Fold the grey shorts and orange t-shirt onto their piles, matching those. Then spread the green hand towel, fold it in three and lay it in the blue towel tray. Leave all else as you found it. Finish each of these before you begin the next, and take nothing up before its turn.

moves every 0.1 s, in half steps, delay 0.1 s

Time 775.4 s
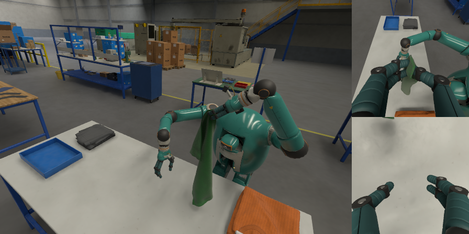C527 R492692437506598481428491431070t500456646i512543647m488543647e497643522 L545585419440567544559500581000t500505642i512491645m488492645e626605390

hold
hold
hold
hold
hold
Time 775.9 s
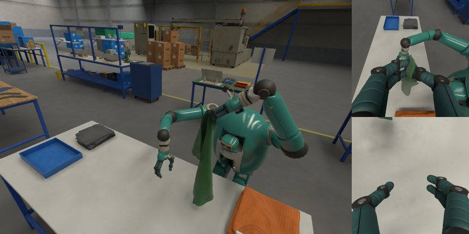C527 R492692437506598481428491431070t500456646i512543647m488543647e497643522 L545585419440567544559500581000t500505642i512491645m488492645e626605390

hold
hold
hold
hold
hold
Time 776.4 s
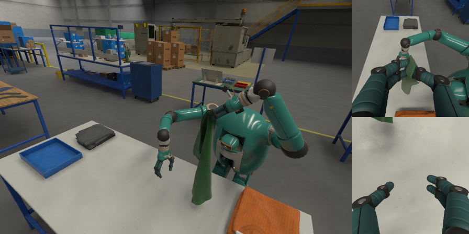C527 R492692437506598481428491431070t500456646i512543647m488543647e497643522 L545585419440567544559500581000t500505642i512491645m488492645e626605390

hold
hold
hold
hold
hold
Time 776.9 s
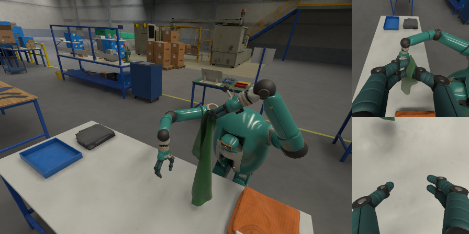C527 R492692437506598481428491431070t500456646i512543647m488543647e497643522 L545585419440567544559500581000t500505642i512491645m488492645e626605390

hold
hold
hold
hold
hold
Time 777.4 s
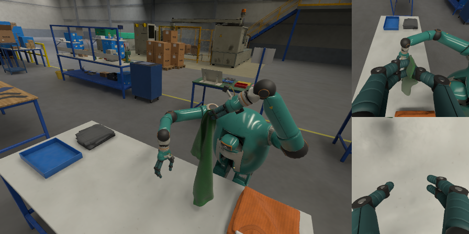C527 R492692437506598481428491431070t500456646i512543647m488543647e497643522 L545585419440567544559500581000t500505642i512491645m488492645e626605390

hold
hold
hold
hold
hold
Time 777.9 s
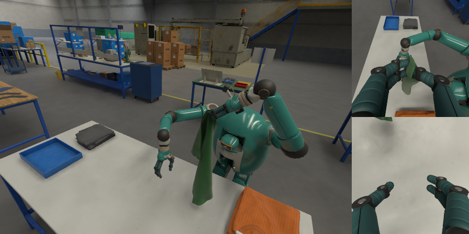C527 R492692437506598481428491431070t500456646i512543647m488543647e497643522 L545585419440567544559500581000t500505642i512491645m488492645e626605390

hold
hold
hold
hold
hold
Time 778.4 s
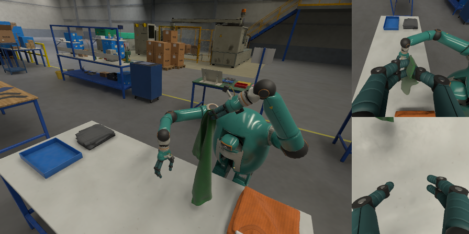C527 R492692437506598481428491431070t500456646i512543647m488543647e497643522 L545585419440567544559500581000t500505642i512491645m488492645e626605390

hold
hold
hold
hold
hold
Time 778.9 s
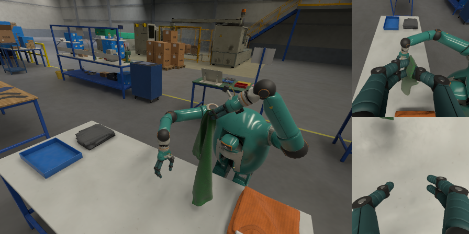C527 R492692437506598481428491431070t500456646i512543647m488543647e497643522 L545585419440567544559500581000t500505642i512491645m488492645e626605390

hold
hold
hold
hold
hold
